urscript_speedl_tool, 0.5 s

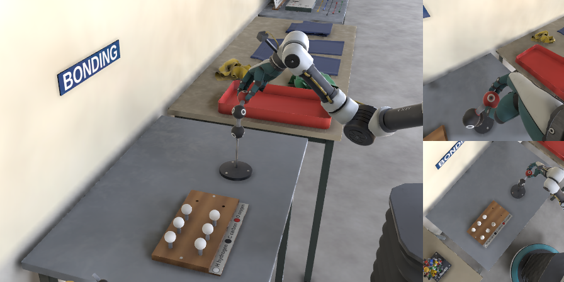R 120 575 1360, -46 82 -35, -32 21 92, 34, tips 15 24 124, 24 72 126, 6 73 125, -10 43 56, -22 42 51. Base. Camera 823, 1 48 88, 100 -2 0

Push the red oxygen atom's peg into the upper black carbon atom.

speedl(in_tool([-0.004, 0.018, -0.019, 0.00, 0.00, 0.00]), a=5)
rq_move(205)
set_thumb([-0.003, -0.021, 0.009])
set_index([0.001, 0.013, 0.004])
set_middle([0.002, 0.011, 0.004])
set_ring([0.000, 0.000, 0.000])
set_little([0.000, 0.000, 0.000])
set_base([0.000, 0.001, 0.004])
